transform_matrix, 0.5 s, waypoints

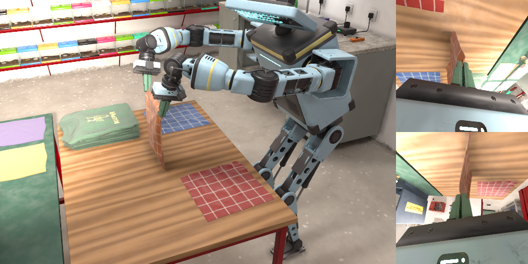R 688 -132 1050, 22 61 -76, -96 0 -27, 3. L 695 114 1049, 25 -17 -95, 97 -1 26, 3. Base. Camera 1020 1329 1693, -31 -81 -50, -93 37 -2
right matrix: 0.165 -0.962 0.218 0.688 -0.793 0.002 0.609 -0.132 -0.586 -0.273 -0.763 1.050; gripper: 0.003
left matrix: 0.058 0.965 0.255 0.695 0.985 -0.014 -0.171 0.114 -0.161 0.261 -0.952 1.049; gripper: 0.003
base: 0.000 0.000 0.000

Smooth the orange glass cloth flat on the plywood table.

right matrix: 0.205 -0.949 0.241 0.641 -0.805 -0.023 0.593 -0.131 -0.556 -0.316 -0.769 1.030; gripper: 0.004
left matrix: 0.071 0.956 0.286 0.648 0.986 -0.024 -0.165 0.114 -0.151 0.293 -0.944 1.030; gripper: 0.005
